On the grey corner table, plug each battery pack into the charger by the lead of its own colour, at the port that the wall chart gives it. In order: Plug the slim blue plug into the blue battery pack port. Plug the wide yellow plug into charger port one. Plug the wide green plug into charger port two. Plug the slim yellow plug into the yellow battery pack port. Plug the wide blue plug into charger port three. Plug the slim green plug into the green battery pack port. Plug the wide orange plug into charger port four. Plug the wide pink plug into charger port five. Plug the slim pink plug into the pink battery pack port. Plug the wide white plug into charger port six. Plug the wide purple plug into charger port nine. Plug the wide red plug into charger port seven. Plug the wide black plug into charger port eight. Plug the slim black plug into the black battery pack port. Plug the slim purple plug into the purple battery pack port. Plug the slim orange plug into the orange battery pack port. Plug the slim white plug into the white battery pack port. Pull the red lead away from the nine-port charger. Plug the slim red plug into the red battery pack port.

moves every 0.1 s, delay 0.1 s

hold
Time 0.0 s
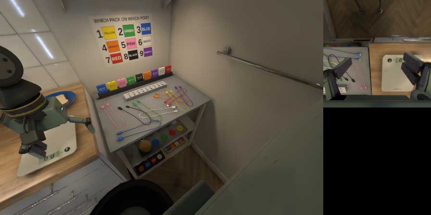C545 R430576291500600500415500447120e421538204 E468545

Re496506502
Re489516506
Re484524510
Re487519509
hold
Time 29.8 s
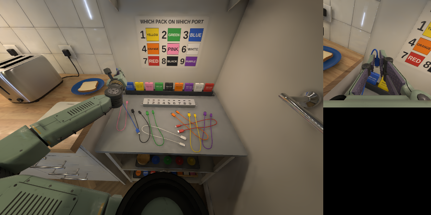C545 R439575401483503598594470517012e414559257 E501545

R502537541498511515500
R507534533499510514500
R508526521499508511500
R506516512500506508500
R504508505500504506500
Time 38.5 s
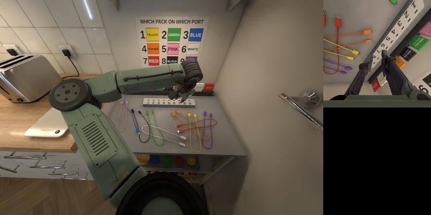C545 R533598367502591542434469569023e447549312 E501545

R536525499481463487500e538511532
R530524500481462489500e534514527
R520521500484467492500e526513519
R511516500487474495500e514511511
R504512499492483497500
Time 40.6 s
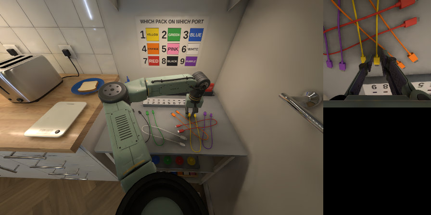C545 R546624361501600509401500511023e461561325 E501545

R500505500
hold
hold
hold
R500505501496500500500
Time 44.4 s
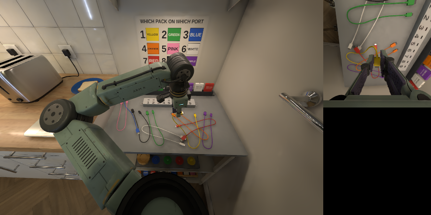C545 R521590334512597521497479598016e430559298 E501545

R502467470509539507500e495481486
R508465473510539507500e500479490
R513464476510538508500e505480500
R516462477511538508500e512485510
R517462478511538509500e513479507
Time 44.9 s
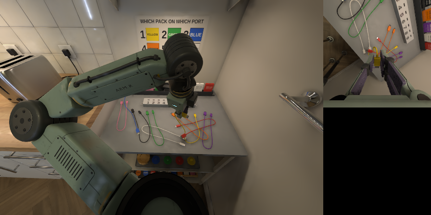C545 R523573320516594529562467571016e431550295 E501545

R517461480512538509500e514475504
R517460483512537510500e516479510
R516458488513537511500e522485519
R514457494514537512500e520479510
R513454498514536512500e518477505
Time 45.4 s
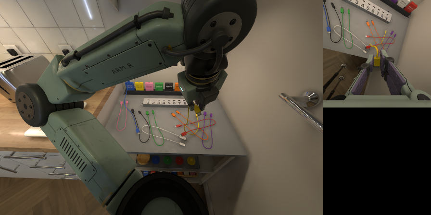C545 R531552311522590537596473509016e440539299 E501545

R511454500514534513500e520480508
R511456501514533512500e520481506
R510460502512526510500e514478496
R508467502508517507500e511480494
R506476501505509504500
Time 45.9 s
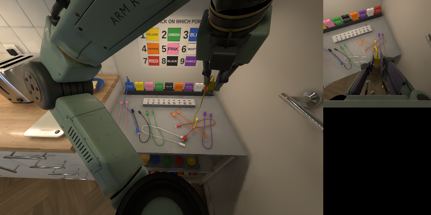C545 R536530311526586544589496454016e448528300 E501545

R504486501
R502493501501501500500
R501496500
hold
R500500500
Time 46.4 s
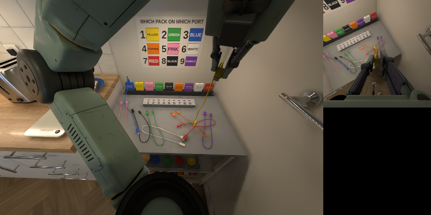C545 R538524312527585545586500449016e450525300 E501545

hold
hold
hold
hold
R500496501503500499500
R499490501505500497500
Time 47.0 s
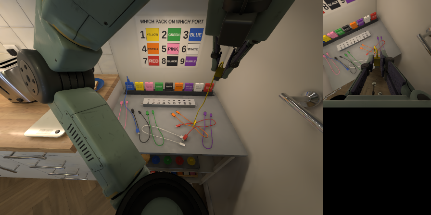C545 R538524312527585545586500449016e450526300 E501545

R498480502508500495500
R498471503510500494500e497496493
R497461505512500493500e498493491
R497455505514500492500e499492491
R497457504513500492500e500493493
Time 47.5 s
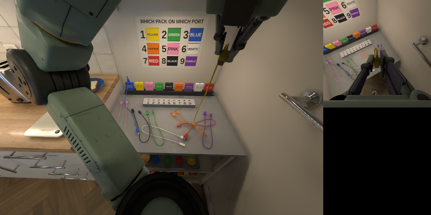C545 R537513313534575557586500449016e449524297 E501545

R497466503511500494500e500495494
R498477503507500496500
R499486502504500498500
R500493501
R500496500
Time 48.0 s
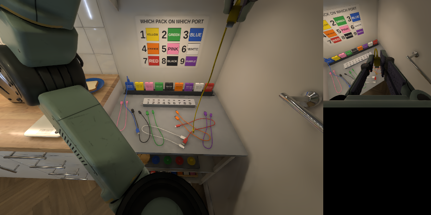C545 R536497315540562568586500449016e450521295 E501545

hold
R500500500
hold
hold
hold
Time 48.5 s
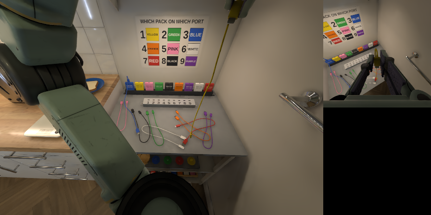C545 R536496315540562568586500449016e450521295 E501545

hold
hold
hold
hold
hold
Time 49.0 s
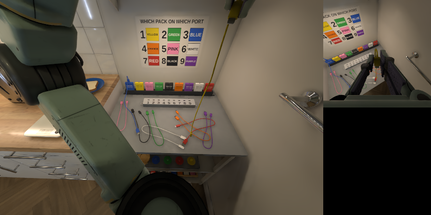C545 R536496315540562568586500449016e450521295 E501545

hold
hold
hold
hold
hold
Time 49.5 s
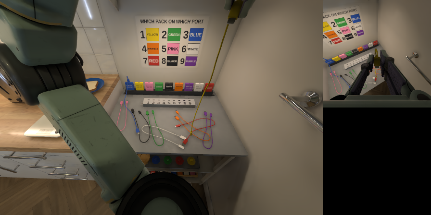C545 R536496315540562568586500449016e450521295 E501545

hold
hold
hold
hold
hold
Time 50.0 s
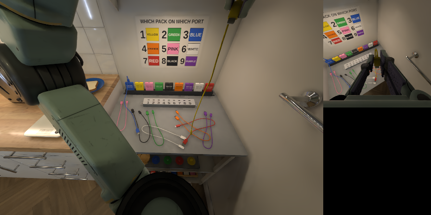C545 R536496315540562568586500449016e450521295 E501545

hold
hold
hold
hold
hold
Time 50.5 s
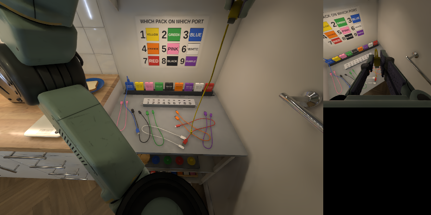C545 R536496315540562568586500449016e450521295 E501545

hold
hold
hold
R493500501498493496500
R486501502496485492500e490497485
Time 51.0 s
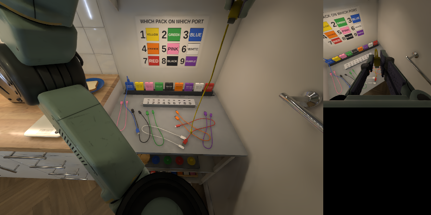C545 R535496315540562568586500450016e449521294 E501545

R478501502495481490500e481495471
R472501503495480490500e479497467
R469501503495481490500e481501474
R468502504496481490500e481504474
R463503504497482490500e480507474
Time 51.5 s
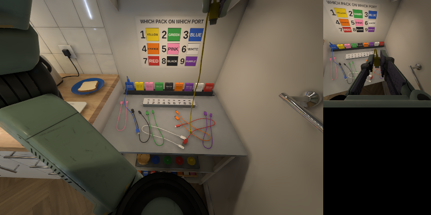C545 R524497316529562573596482478016e442520283 E501545

R456504504497481490500e478513476
R448505505497482490500e477518480
R442507506498481490500e476523479
R439508505501480490500e474525469
R440510505504479491500e474524454
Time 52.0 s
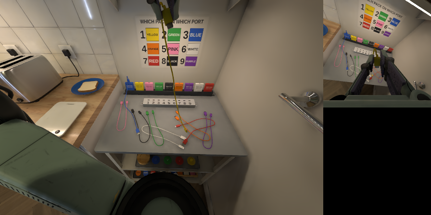C545 R500499319515561577593464510016e430528271 E501545

R442514506506478493500e476522437
R444518507508479494500e481524437
R450524509509481496500e484531455
R454529512510484497500e484540473
R462533517510488499500e486542485
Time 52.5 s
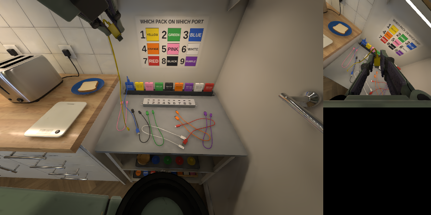C545 R469509323491550586577449538016e417546244 E501545

R467537522509491501500e488544490
R474543528508493503500
R479549534507496504500
R489553541507498506500
R498558547507500507500e496547513
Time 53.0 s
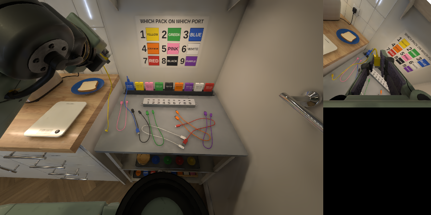C545 R454530337478536591573445540016e412570243 E501545

R508559550506501508500
R513557549506503509500
R511536532
R506516513501501503500
hold
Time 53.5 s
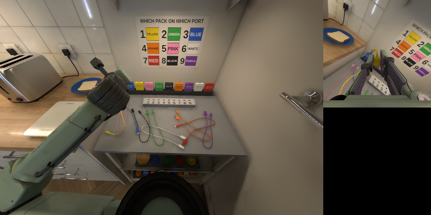C545 R457554357476524594580450533016e412585250 E501545

R501500500
hold
Re500496495
Re498480485
Re498465473
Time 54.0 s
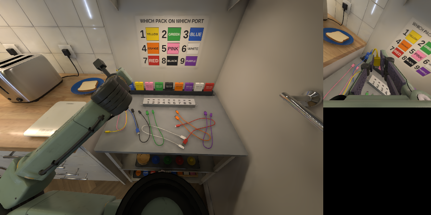C545 R458554358476525594580451534016e412582249 E501545

Re500458469
Re502452466
R499500500e506435457
Re510442464
R500501500500501499500e512456473
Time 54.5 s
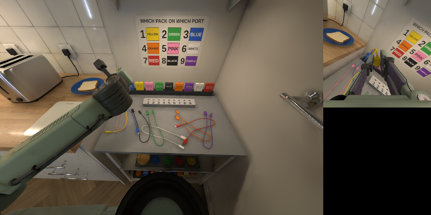C545 R458554358475524594580451534016e414561235 E501545

Re515456476
Re518456478
Re517462483
hold
hold
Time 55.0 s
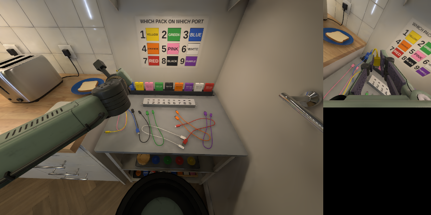C545 R458555358476524594580451533016e420543226 E501545

hold
hold
R508522520503502505500
R516544541505504510500
R522556550507505513500
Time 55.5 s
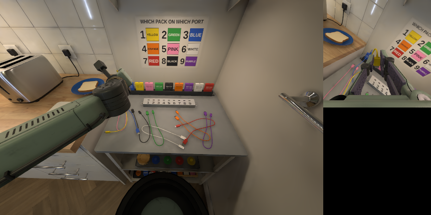C545 R459560363477521595583454530016e417547238 E501545

R523553544506505514500
R524551535505506514500
R523553530504508515500
R522555525502510515500
R521555520500512515500
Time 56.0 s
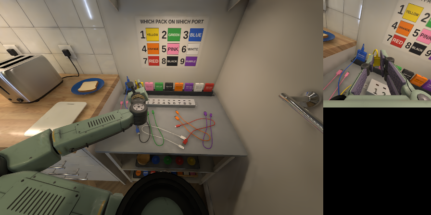C545 R471588382484507599595474517016e414567264 E501545

R518549517499512515500e504518520
R515542516499511513500e504512517
R510529512499508510500e503506512
R506519508499506508500e502504507
R503508504499504505500e500500501
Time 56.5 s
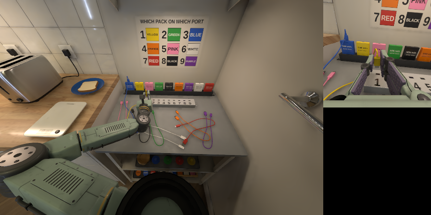C545 R478607390499506600600494501016e415573271 E501545

R501505502499503503500
hold
hold
R500500500
hold
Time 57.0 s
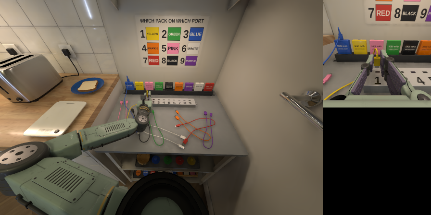C545 R479609391503507600600499497016e416573272 E501545

hold
hold
hold
hold
hold
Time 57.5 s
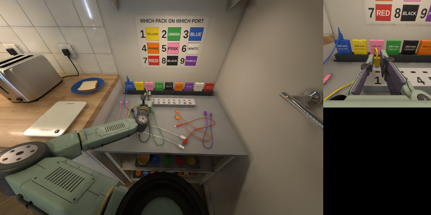C545 R479609391503507600600499497016e416573272 E501545

hold
hold
R501505499
R501509498500500499500
R501509499
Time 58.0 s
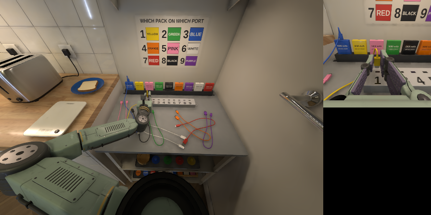C545 R479610391503507600600499497016e416575272 E501545

R500505500500500499500
R500505500
R500506500
R500508500
R500511500
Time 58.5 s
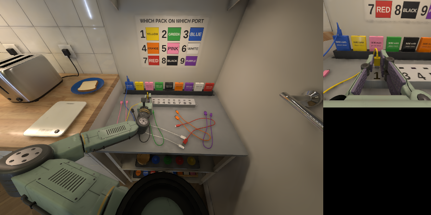C545 R479613391503507600600498497016e416578272 E501545

R500512500
R500513500
R499513500
R500510500
hold
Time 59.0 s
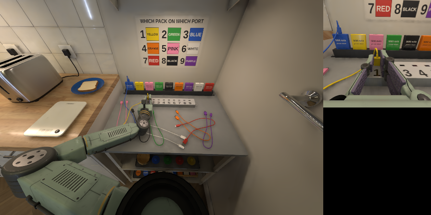C545 R479616391504505600600498497016e416581272 E501545

R500509500
R500505500
R500501500
R500499500
R500497500
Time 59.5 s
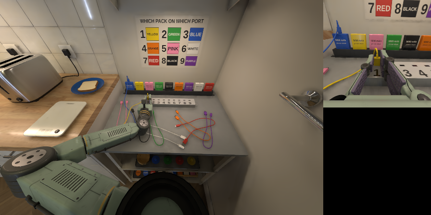C545 R479615391503506600600498497016e416579272 E501545

hold
hold
hold
R500497499501500500510
R500497499501500500505
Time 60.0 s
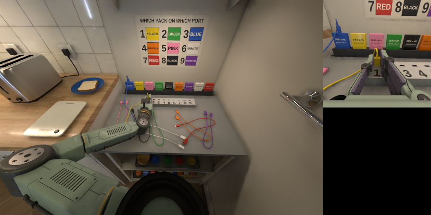C545 R479615391503508600600498497016e416578272 E501545

hold
hold
hold
hold
hold
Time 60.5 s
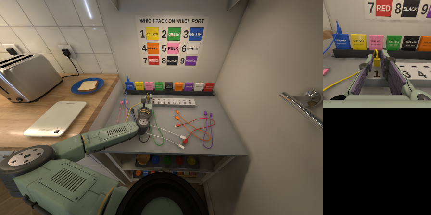C545 R479614391503507600600498497021e416578272 E501545

R499501495
R499499490
R499490483
R500479479498500496503
R499470482492498483503
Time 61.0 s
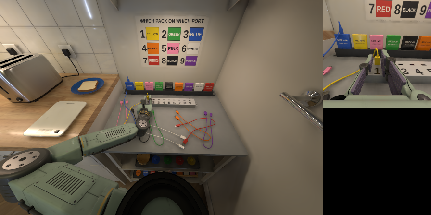C545 R479612386503507600600498497021e414574266 E501545

R499467488486495469500
R500470492483492461500
R501474494481489458500
R500482495480486458500
R500489495481483459500e505473499
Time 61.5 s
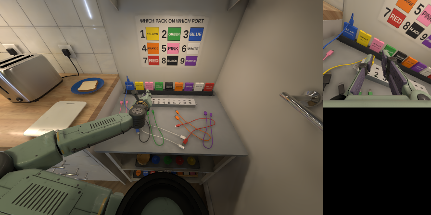C545 R479597380502532595581444517024e415557260 E501545

R499495495481480460500
R500499495481478462500
R500502494481476463500
R500503493481473464500
R499503492481470466500e504497515
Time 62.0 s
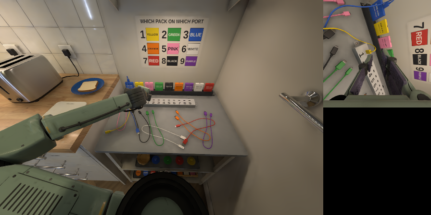C545 R478596378501561580515421560024e416553263 E501545

R500503492481468468500
R499506493481467471500
R500509493481465473500e506498521
R500513494481462476500e508495523
R500514494482461479500e509495523
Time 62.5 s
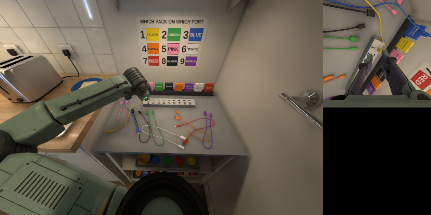C545 R478599374500582558446452569024e419553271 E501545

R499516495482460481500e510496523
R499516495483459483500e511496523
R500516496482457486500e512496525
R500516496483457489500e513497526
R500514497485463493500e512497522
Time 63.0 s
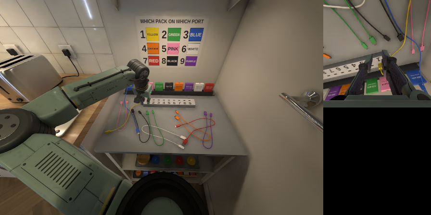C545 R478607371498597525401495511024e425550285 E501545

R500511498489472496500e510498517
R500508499492481498500e507499512
R500506500496488499500e504499507
R499504500498494500500
R500502500
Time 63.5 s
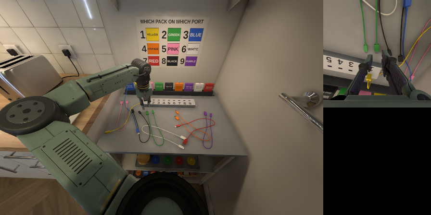C545 R478612370498600509403500474024e428550290 E501545

R500501500500500500500
hold
hold
hold
R502507495500501500500
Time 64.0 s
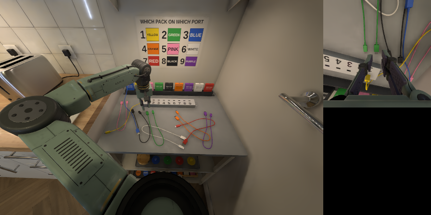C545 R478613370498600508404500472024e428550291 E501545

R503515490
R504519488500502500500
R504519489
R502516493
R501513497
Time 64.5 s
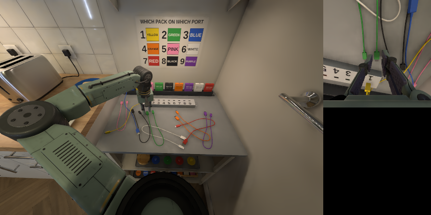C545 R479620366498600509403500474024e426554289 E501545

R500511499
R500509500e500502501
R500506500
R500503500
R500502500
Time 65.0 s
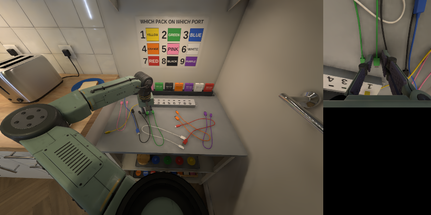C545 R479625365498600508403500474024e426555289 E501545

hold
hold
R500502500500500499476
hold
hold
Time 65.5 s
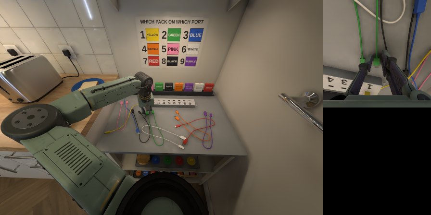C545 R479625365498600508403500474024e426555289 E501545

hold
hold
hold
hold
hold
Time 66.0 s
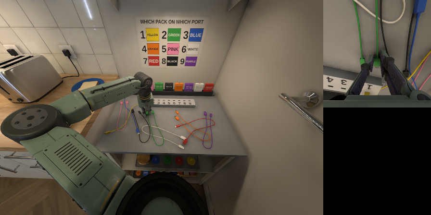C545 R479625365498600508403500474016e425556289 E501545

hold
hold
R501496500
R501489499
R501475497502502499500
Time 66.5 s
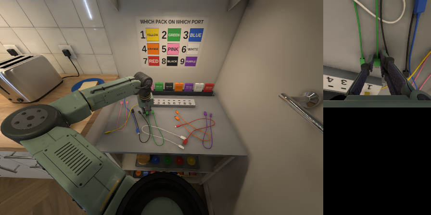C545 R480624365498600508403501474016e425555289 E501545

R501464493505505498500e495486482
R503460485513512495500e484492460
R505462477522519492500e474508439
R506468472528526491500e470527425
R508473473530529494500e475541426
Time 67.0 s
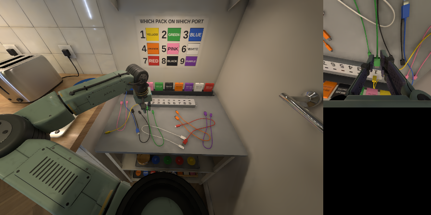C545 R481606358509595530401511495016e417555266 E501545

R511473483532531498500e483547438
R513468495533530502500e491546456
R514465506533529507500e497538476
R514462510533529512500
R514461509533527516500
